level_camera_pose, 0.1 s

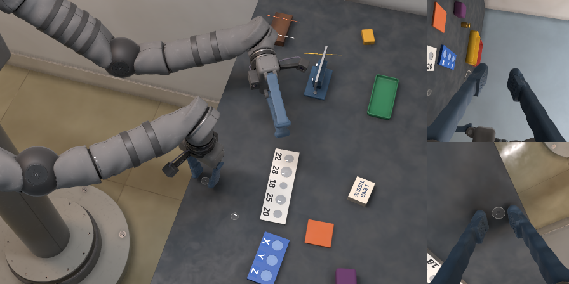R -91 1339 690, 0 100 0, -81 0 58, 30. L 89 1191 733, 19 6 -98, -2 -100 -7, 30. Camera 2169, -5 86 50, 100 5 0
R477835423500600500419500558030 L522798433519506402498400493030

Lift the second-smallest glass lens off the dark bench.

R477836423500600500419500558023
